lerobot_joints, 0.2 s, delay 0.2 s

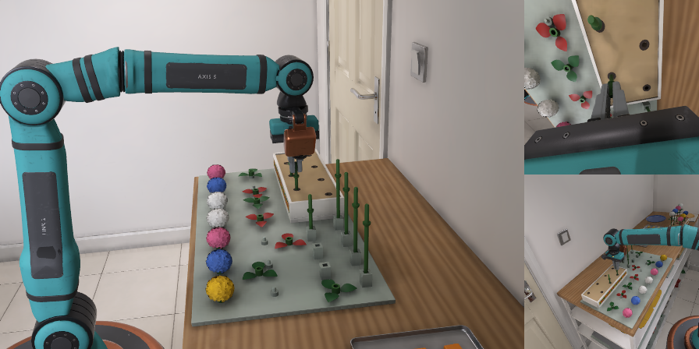R joints -10 1 96 0 82 96, 663 105 121, 0 0 -100, 100 7 0, 7. Camera 572 -1054 595, 1 92 -39, 100 -3 -7
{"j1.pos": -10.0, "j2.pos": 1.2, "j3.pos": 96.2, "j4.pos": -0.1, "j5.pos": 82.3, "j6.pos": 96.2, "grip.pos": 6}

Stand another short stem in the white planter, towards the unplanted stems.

{"j1.pos": -10.0, "j2.pos": 1.3, "j3.pos": 96.3, "j4.pos": -0.2, "j5.pos": 82.2, "j6.pos": 96.2, "grip.pos": 27}
